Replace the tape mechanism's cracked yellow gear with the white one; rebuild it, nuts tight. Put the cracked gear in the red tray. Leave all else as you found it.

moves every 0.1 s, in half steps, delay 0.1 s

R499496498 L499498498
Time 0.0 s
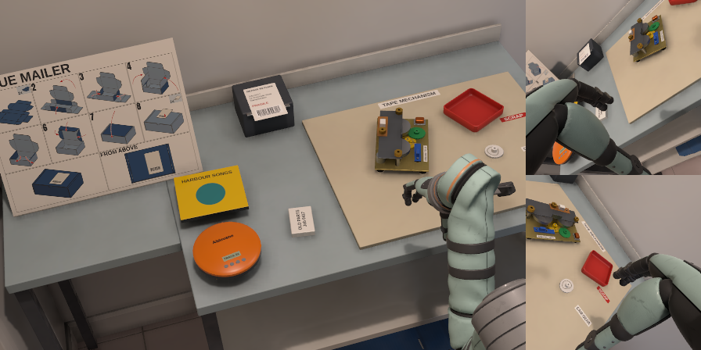C546 R623749530500600500455500589081t513490603i518589604m503590605e651761467 L554758470500600500545500410080t513510603i518411604m503411605e563770401

B501500503
B504500512
B508499525
B513499537
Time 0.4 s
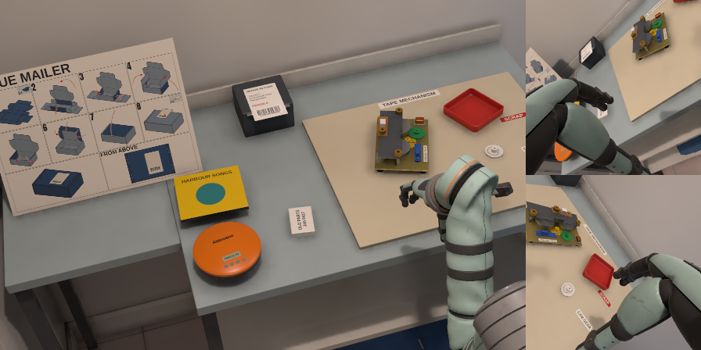C546 R619748531500600500453500588081t513490603i518589604m503590605e649761469 L552758469500600500547500412080t513510603i518411604m503411605e562770401

B517499548
L498498501 B519499557
B522499564
R501496496 B524499570
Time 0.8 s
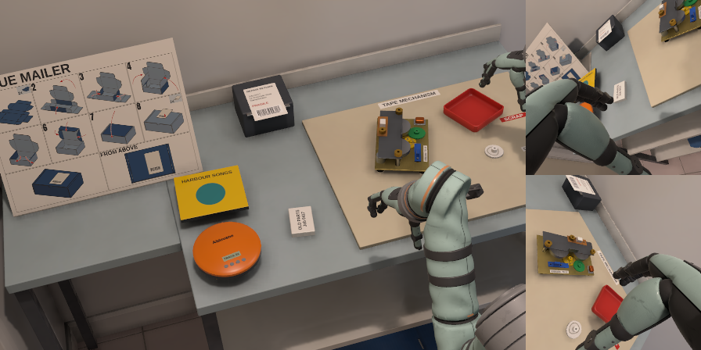C546 R594749536500600500440500580081t513490603i518589604m503590605e636761478 L537759465500600500560500420080t513510603i518411604m503411605e559770399

B525499574
B525500576
B526500576
B525499573
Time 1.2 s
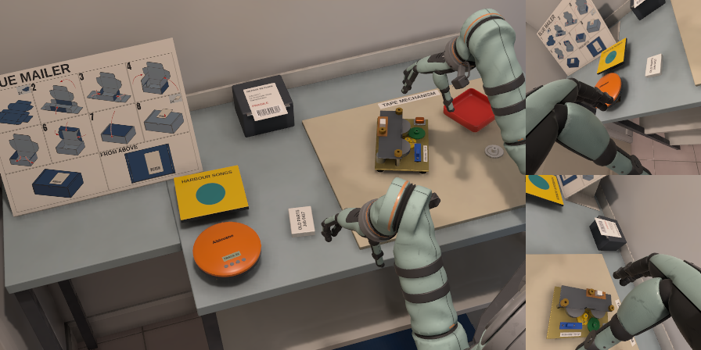C546 R558749536500600500423500564081t513490603i518589604m503590605e611761489 L519758454500600500577500436080t513510603i518411604m503411605e554770395

B523499567
B521499561
B518499553
B514499543
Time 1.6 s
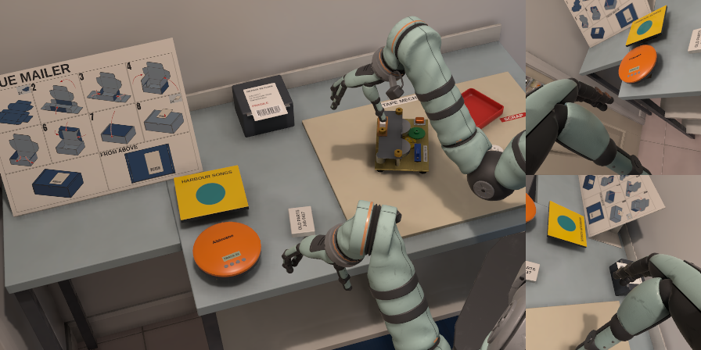C546 R526749530500600500412500548081t513490603i518589604m503590605e587761494 L504759441500600500588500452080t513510603i518411604m503411605e551770390

B511500532
B507500520
B503500508
hold
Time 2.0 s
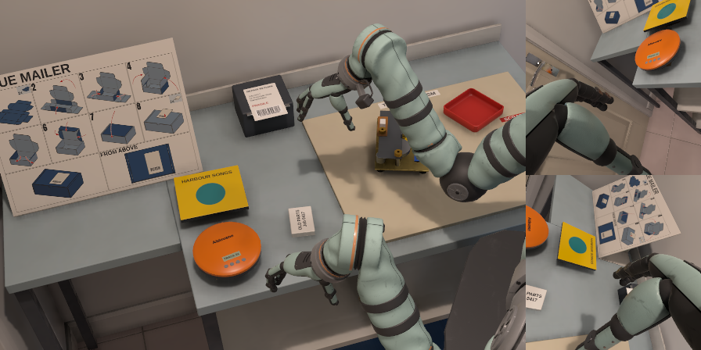C546 R512749525500600500408500540081t513490603i518589604m503590605e575761494 L498759434500600500592500460080t513510603i518411604m503411605e550770387

hold
hold
hold
hold
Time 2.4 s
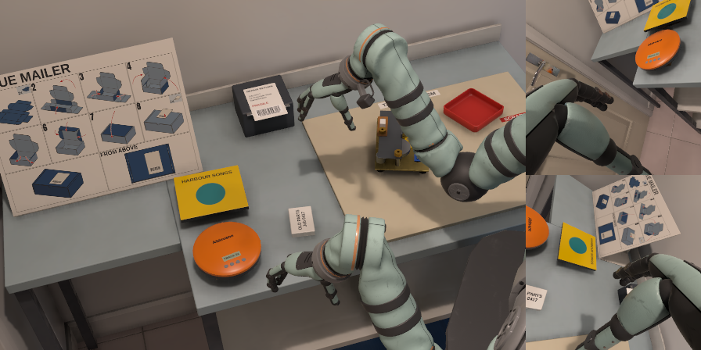C546 R513748525500600500408500540081t513490603i518589604m503590605e574761494 L499758434500600500592500460080t513510603i518411604m503411605e550770387

hold
R505496503500506500500e506500513
R511492509499516503500e520502533
R516492516497524503500e532500552
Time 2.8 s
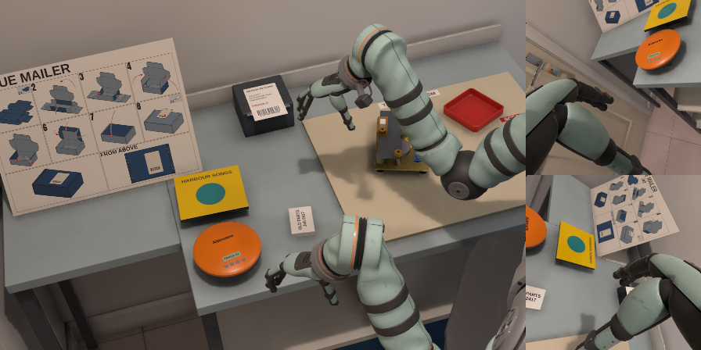C546 R513748525500600500410500543081t513490603i518589604m503590605e575761496 L499758434500600500592500460080t513510603i518411604m503411605e550770387

R522496522497532503500e544498570
R529502524495540504500e560492583
R537512523495544504500e572484594
R546522523494548502500e581470597
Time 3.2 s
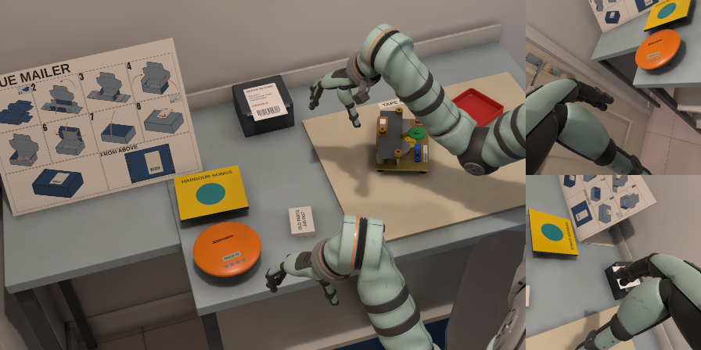C546 R518749530497600497424499565081t513490603i518589604m503590605e584760510 L499758434500600500592500460080t513510603i518411604m503411605e550770387

R554532524494552500500e587458595
R565540525495554497500e589444588
R574546526497556497500e587438576
R579546528499554496500e579432564
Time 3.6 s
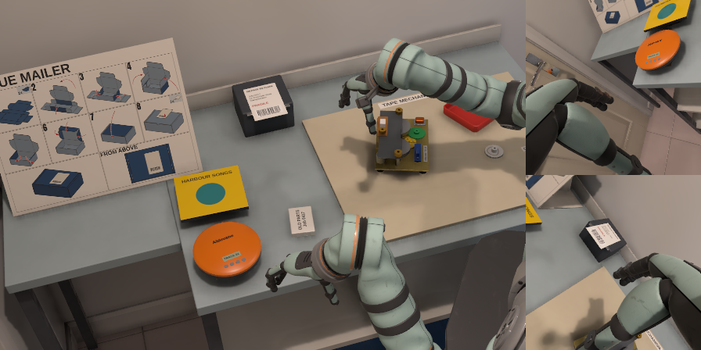C546 R531758536497600496455502590081t513490603i518589604m503590605e604751531 L499758434500600500592500460080t513510603i518411604m503411605e550770387

R579540528503550495500e568432551
R574532526504544494500e553438539
R561522520503534495500e539450527
R542514513503522497500e525466517
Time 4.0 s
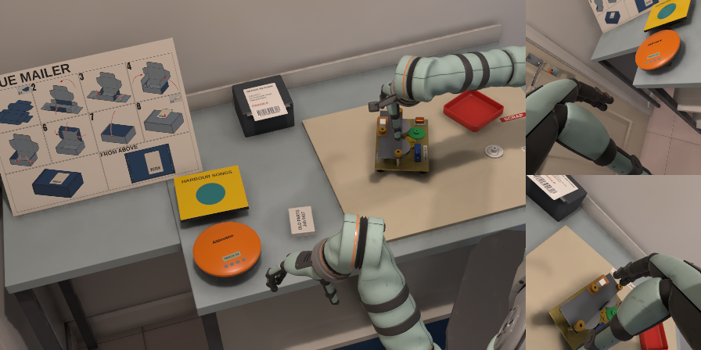C546 R548767542499600499490501599081t513490603i518589604m503590605e619737542 L499758434500600500592500460080t513510603i518411604m503411605e549770387

R521504506502512499500
hold
hold
hold
hold
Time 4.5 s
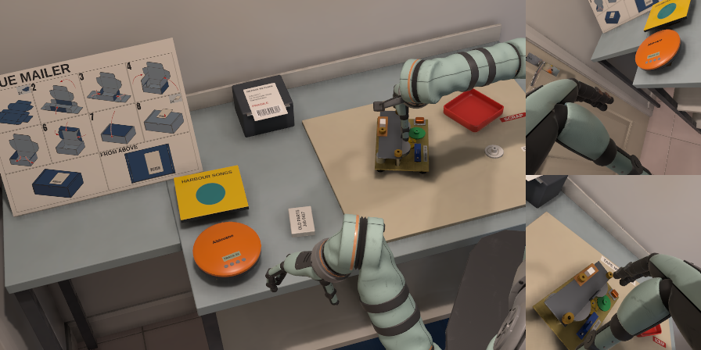C546 R552768544500600500498500600081t513490603i518589604m503590605e623733544 L499758434500600500592500460080t513510603i518411604m503411605e549770387

R501494497
R503492495
hold
hold
hold
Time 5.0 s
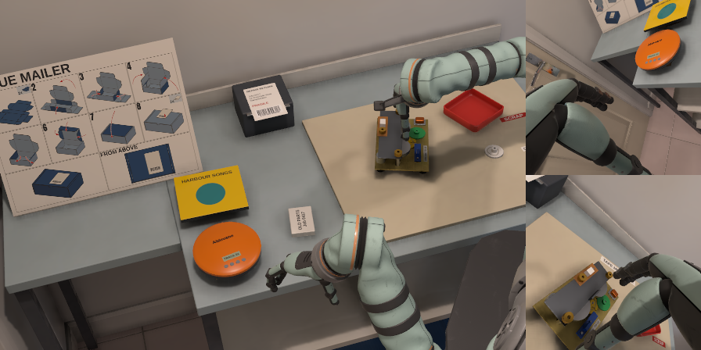C546 R552768544500600500497500600081t513490603i518589604m503590605e623732545 L499758434500600500592500460080t513510603i518411604m503411605e549770387

Rm500498500
Ri498500500m500484499
Ri496500500m500463488
Ri496500500m501453468
Ri497500500m502464463
Rm501483472
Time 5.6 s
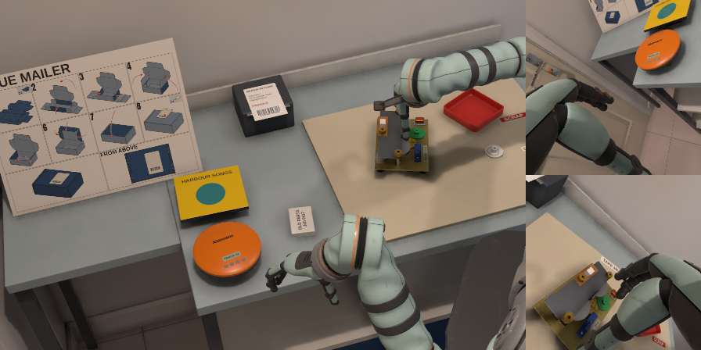C546 R552768544500600500497500600069t513490603i515589604m504553593e623732545 L499758434500600500592500460080t513510603i518411604m503411605e549770387

hold
Rm500498494
Rm500500496
R501504497t500506501i500495501
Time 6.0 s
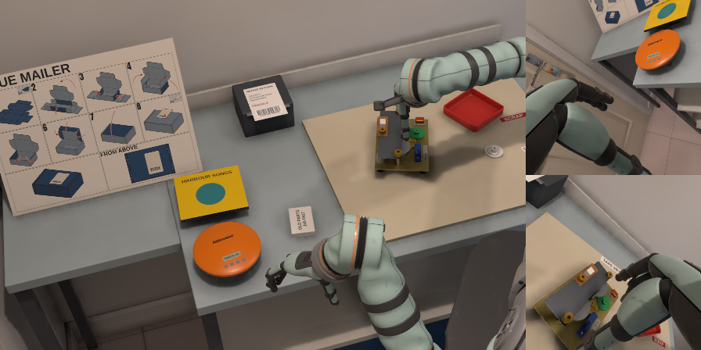C546 R552768544500600500497500600060t513489603i513589604m505536565e623732545 L499758434500600500592500460080t513510603i518411604m503411605e549770387

R501516497t500511501i500489501
R501528497t500512501i500488501
R501538497501500497500t500513500i500487500
R499542498t500512500i500487500
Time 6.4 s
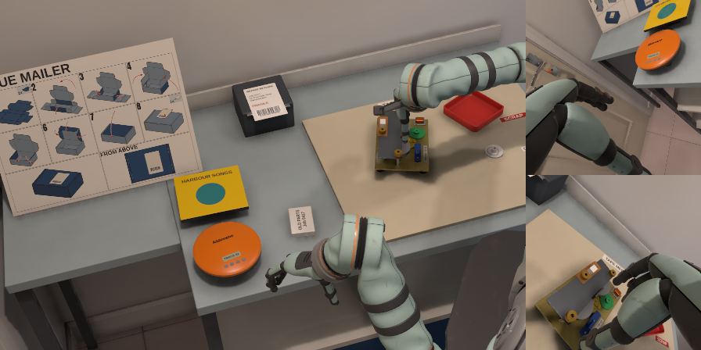C546 R552772544500600500497500600046t513499605i513579605m505537563e624735543 L499758434500600500592500460080t513510603i518411604m503411605e549770387

R501544496t500512500i500487500
R501540497t500513500i500488500
R501532497t500511500i500490500
R501518497t500509500i500495500
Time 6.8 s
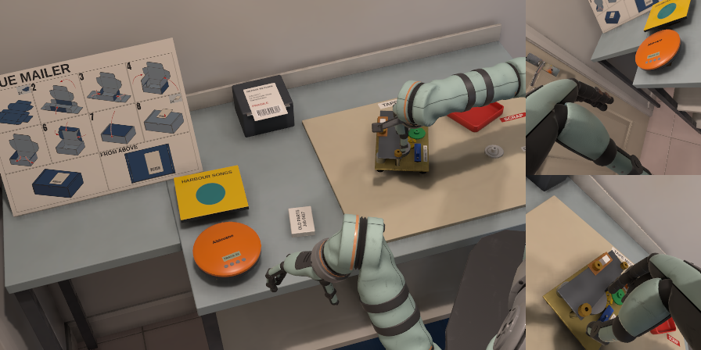C546 R552782544501600500497500600025t513513605i513564605m505537563e624740540 L499758434500600500592500460080t513510603i518411604m503411605e549770387

Rt500502500i500496500
Rt500503500
Rt501510497i501488497m500500499
Rt500502500i499499500m501500500
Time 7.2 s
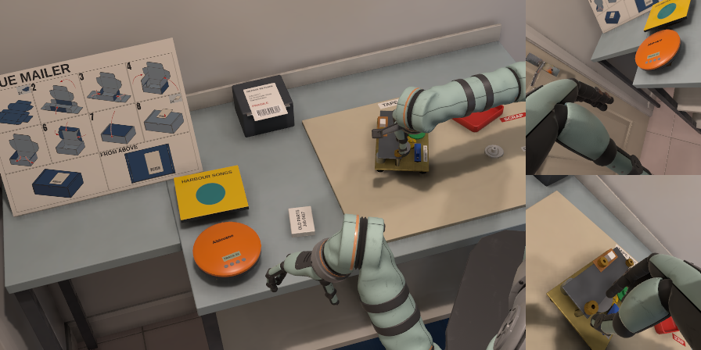C546 R552785544501600500497500600014t513520605i513558605m505537563e624741539 L499758434500600500592500460080t513510603i518411604m503411605e549770387

R499506498501500502500t500509498i500491498m500500499
R496518499t499496501i499505501m500500501
R496522499
R498518501
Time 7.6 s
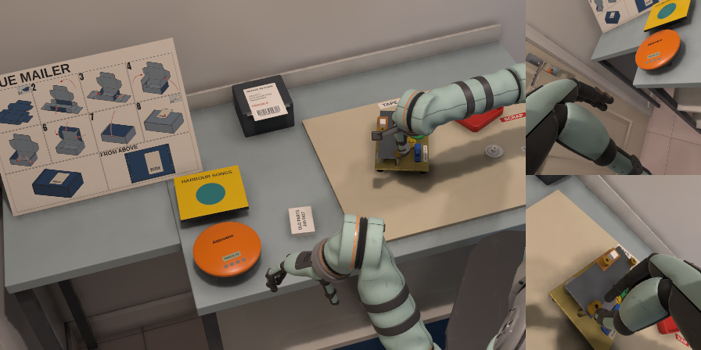C546 R551787544500600500498500600004t513527603i513551604m505537562e624742539 L499758434500600500592500460080t513510603i518411604m503411605e549770387

R499510498
R501502497
hold
hold
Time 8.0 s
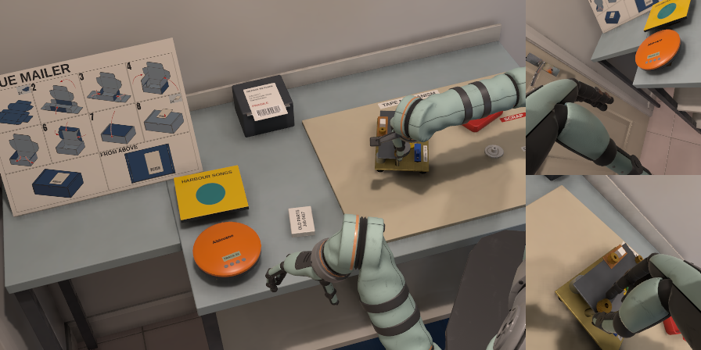C546 R551790544500600500497500600012t512522604i513556605m505537563e624743538 L499758434500600500592500460080t513510603i518411604m503411605e549770387

Rt500501500
Rt500506500i500496500
hold
R501498497500498500500i500496500
R501498497500496500500i500496500
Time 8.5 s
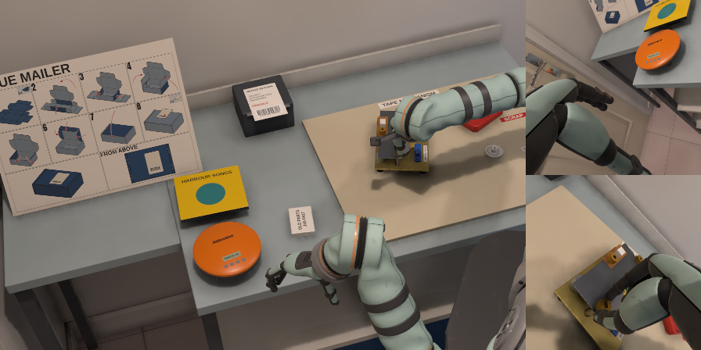C546 R551790544500600500497500600006t512526605i513553605m505537563e624743538 L499758434500600500592500460080t513510603i518411604m503411605e549770387

R501496497501494502500t500499500i500496500
R501496497501492502500t500503499i500498499m500500499
R501496497500486500500t501509497i501493497m500500498
R501496497500476500500t502516495i502488495m500500497
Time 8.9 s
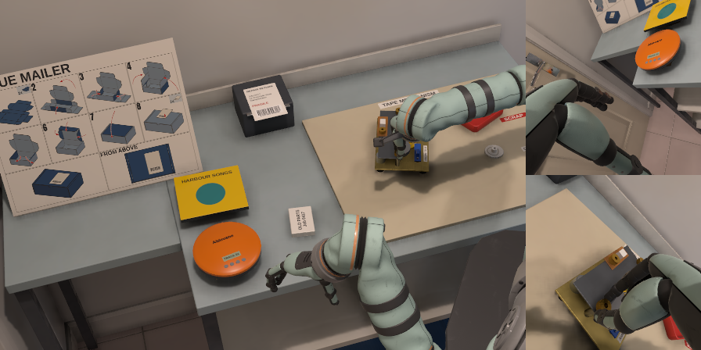C546 R551790544499600500492500600005t513526604i513551605m505537563e625741539 L499758434500600500592500460080t513510603i518411604m503411605e549770387

R501496497500468500500t502516495i503486495
R501496497500462500500i502487495m500500497
R499496498500454500500t501515495
R499496498500448500500i502486495m500500497
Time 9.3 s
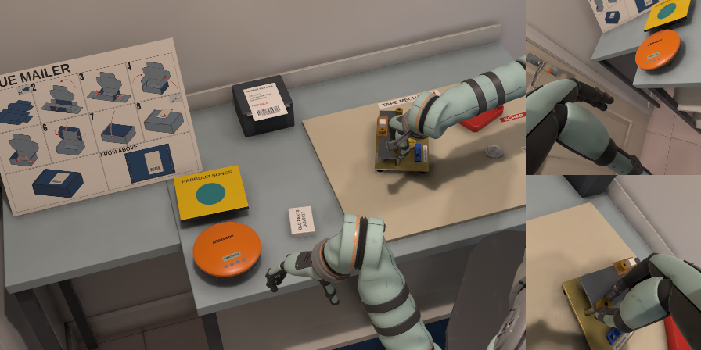C546 R551790544500600500466500594003t513529604i513551605m505537559e630735542 L499758434500600500592500460080t513510603i518411604m503411605e549770387

R501496497500444500500
R501496497500436500500
R503496495500418500500m500500497
R503498495498404501500e513406521
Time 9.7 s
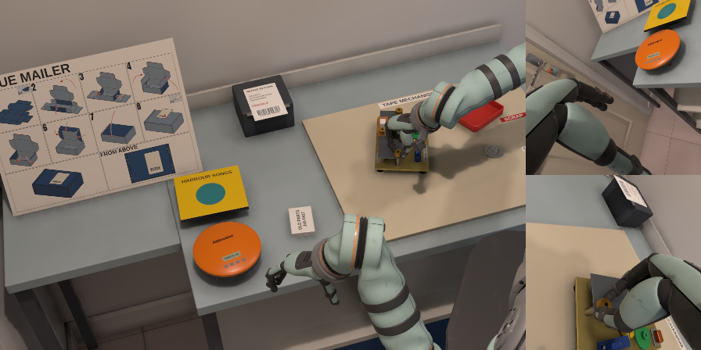C546 R551790544500600501427500568003t513529604i514551605m505537557e636724545 L499758434500600500592500460080t513510603i518411604m503411605e549770387

R503498497498406501500
R503496497498414501500t501513495m500500498
R503498497498426501500
R501496497500442500500
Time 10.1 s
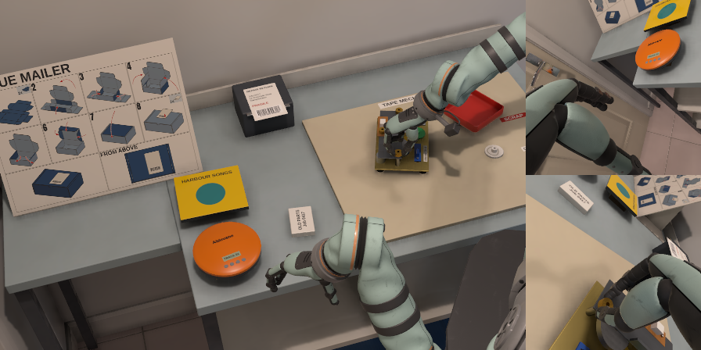C546 R551790544500600500400500507002t512530604i514551605m505537554e635706550 L499758434500600500592500460080t513510603i518411604m503411605e549770387

R502496499500454500500
R502496499500458500500e484496503
R502496499502458499500
R501498497500450500500e509542497
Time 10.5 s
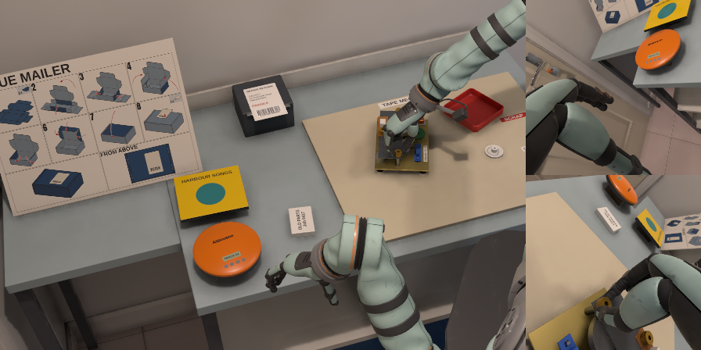C546 R551790544500600501404500472002t514529604i514551605m505537553e629699551 L499758434500600500592500460080t513510603i518411604m503411605e549770387

R501498497499424498500
R501496497500402500500
R499496498500392500500
R499498496500392500500
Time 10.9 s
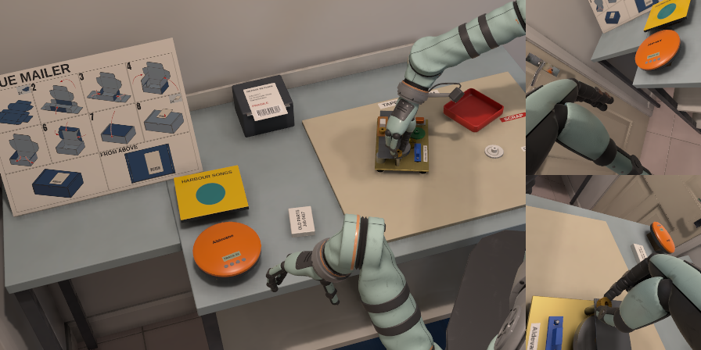C546 R551790544499600500437500423002t514530604i514552605m505537553e627709551 L499758434500600500592500460080t513510603i518411604m503411605e549770387

R501496496501392497500e419536498
R501496496501396497500
R501496496502410499500
R503496495502428499500
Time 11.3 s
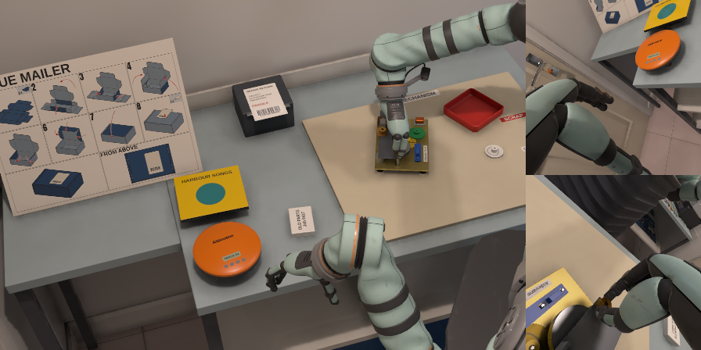C546 R551790544499600500510500400002t514529604i514551605m505537553e612717550 L499758434500600500592500460080t513510603i518411604m503411605e549770387

R503496495501448497500
R503496495501466497500
hold
hold
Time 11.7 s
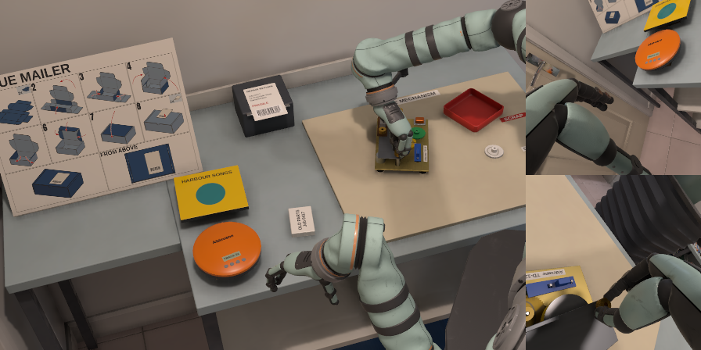C546 R551790544499600499542500409003t514528604i514550605m505537553e604719549 L499758434500600500592500460080t513510603i518411604m503411605e549770387

R503498495502502499500t500513496i502487495m500501499
R503498497502508499500t500506498i501494498
R501498497502526499500t500501500i500501500m500500501
R502498499500546500500t500499500m500499501
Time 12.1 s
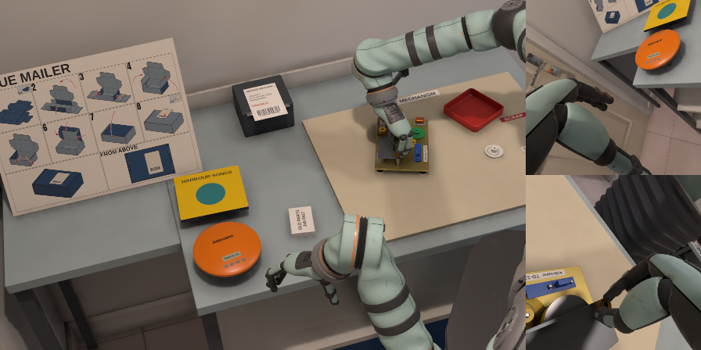C546 R551790544500600500538500407004t514527604i514550605m505538552e604719549 L499758434500600500592500460080t513510603i518411604m503411605e550770387

R504498499500570500500t500499500i499502500e547486508
R504498499500588500500t501498500i500502500
R502496499501596502500t501498500i500503500
R502496499501598502500
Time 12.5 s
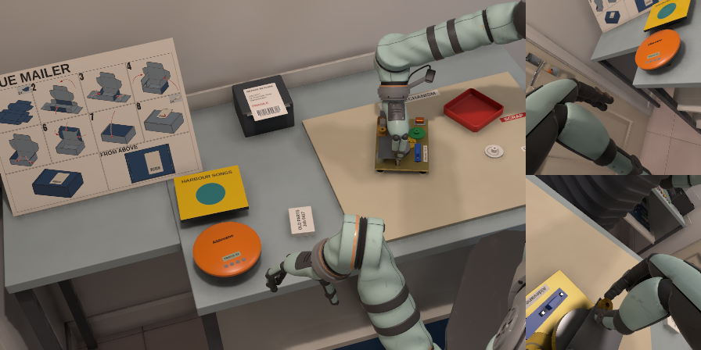C546 R551790544500600500482501402007t514525604i514553605m505537554e614716551 L499758434500600500592500460080t513510603i518411604m503411605e550770387

R503496497499598503500
R503496497499598503500t499499500i499501500m500500503e552456499
R501496497501594502500t499499500m500500505
R502498499502588499500i499501500m500499506
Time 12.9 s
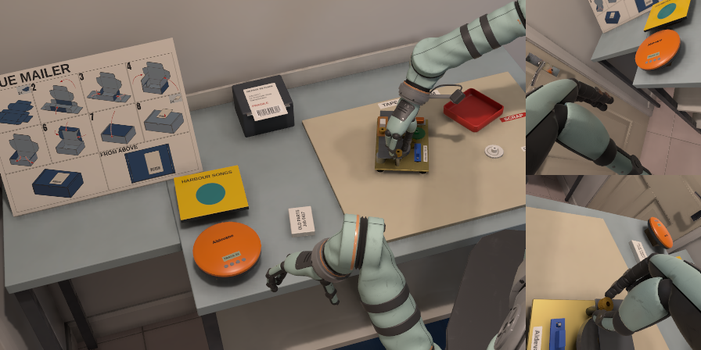C546 R552790544500600500420501440010t514524604i513555605m505537555e628709551 L499758434500600500592500460080t513510603i518411604m503411605e549770387

R501498497500574500500m500500502
R500496494499556503500t500499500m500500502e504476501
R499496492499546503500m500500502
R501496496501544502500m500500502e533534491
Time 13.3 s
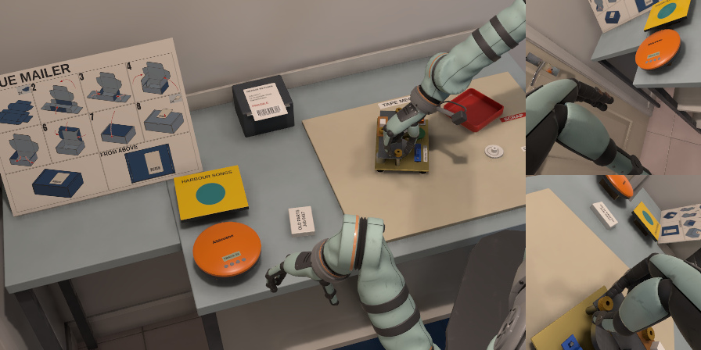C546 R552791544501600500401501486010t513523604i513556605m505536559e630700551 L499759434500600500592500460080t513510603i518411604m503411605e549770387

R501496497500556500500m500500502
R503498497500578500500
R500496500503594501500m500500502
R498496501503600503500m500501501
